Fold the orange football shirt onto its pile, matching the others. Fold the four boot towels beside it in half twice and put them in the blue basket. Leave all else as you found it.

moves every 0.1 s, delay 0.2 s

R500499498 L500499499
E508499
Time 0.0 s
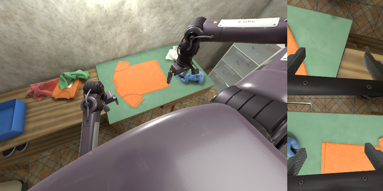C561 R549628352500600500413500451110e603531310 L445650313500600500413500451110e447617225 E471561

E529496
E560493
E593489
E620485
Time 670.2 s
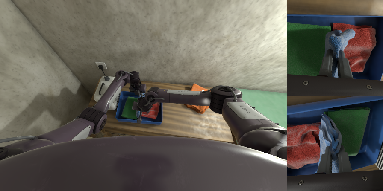C560 R489679324479595525403476509010e574587295 L492679353516599501598484485009e446604281 E500560

R488509500 L487508500500501502500
R488509500 L488508500500501502500
R488509500e483502502 L489508501501500502500
R488508500 L488508501501500502500
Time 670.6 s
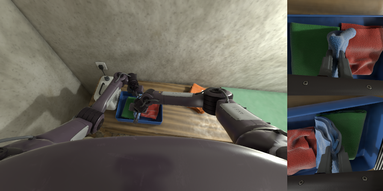C560 R483683324479595525403477509010e569589295 L487684354514599501598486484009e444604281 E500560

R488508501 L489508500501500502500
R489509500 L489508500
R490508499 L489508500501501502500
R490508500 L489507500501501502500
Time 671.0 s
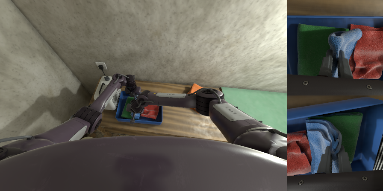C560 R478688325479595525403477509010e562591295 L482689354512599502598489484009e441604281 E500560

R490508500 L490507500500500503500
R490508500 L490508500
R490508500 L491507500501500502500
R491508500 L491507499501500503500
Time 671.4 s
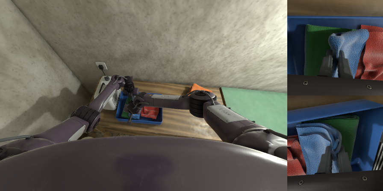C560 R473692326479595525403477509010e556593293 L477692355509600502598491484009e440603282 E500560

R491507499 L492507499
R492507500 L492507500501500502500
R492507500500501500500 L492506500501500502500
R492506499 L492506500501500502500
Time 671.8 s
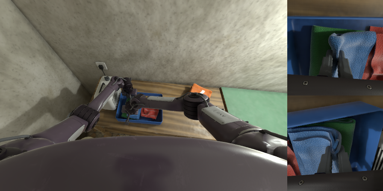C560 R469695326480595525403477509010e550594292 L474696355507600503599494484009e439603283 E500560

R493506500 L493506499500500502500
R494506500 L494505499500500503500
R494505500500501500500 L494504500
R495505499 L495504499501501502500
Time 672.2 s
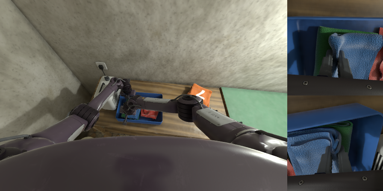C560 R466699326480595525403477510010e545595290 L470699356504600503599496484009e439602284 E500560

R495504499500500500500 L495504499501500502500
R496503499 L496503499
R497501499 L498501499
R500500499500501500500
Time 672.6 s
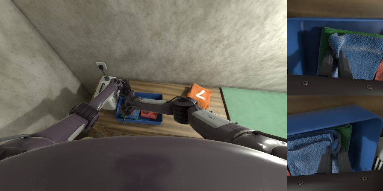C560 R463701327481595525403478509010e540596288 L468701356503600503599498485009e440601284 E500560

hold
hold
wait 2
R502500499 L502498499
hold
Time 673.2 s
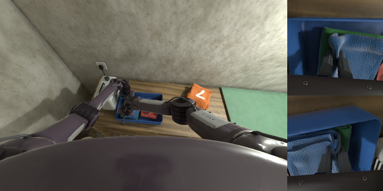C560 R463701327481595525403478510010e539596288 L468701356503600503599498485009e440601284 E500560

R502499499
hold
hold
R499499499500501500510 L498498499500500500510
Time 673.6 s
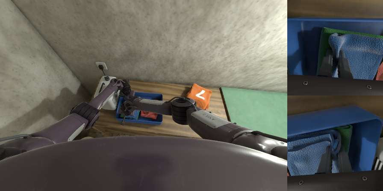C560 R464701327481595525403478510010e540596288 L468701356503600503599498485009e440601284 E500560

R496499499500501500516 L496498499500500500516
R495499499 L495498499
R495499499500500501524e490496500 L495499499500500501525e501500500
R496499500e490496500 L495499498
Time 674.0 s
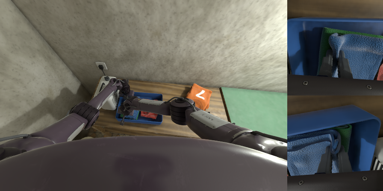C560 R462701327482595525403479510010e538596288 L467701356503600503599497485025e439601285 E500560

R496499500500500500517e491498498 L496499498500500501508
R496499500 L496498499
R497498500 L496497499
R498492499 L497493499
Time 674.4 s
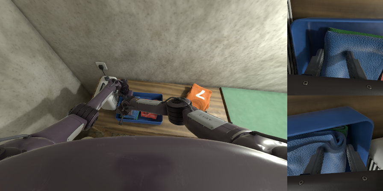C560 R460701327482595525403478510043e534595287 L464701357502600503599498485042e438602284 E500560

R501488499 L499488498
R503485499 L501485498
R503485499 L501484498
R503486499 L501485498
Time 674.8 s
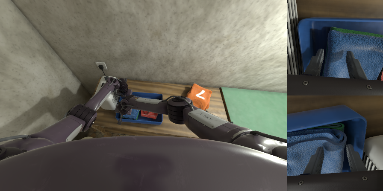C560 R460696327482595525403478510043e537594289 L464696357502600503599498485042e436603282 E500560

R502485499 L501486498
R502485499 L501485499
R504485498 L500485499
R513486496e514495508 L501489498
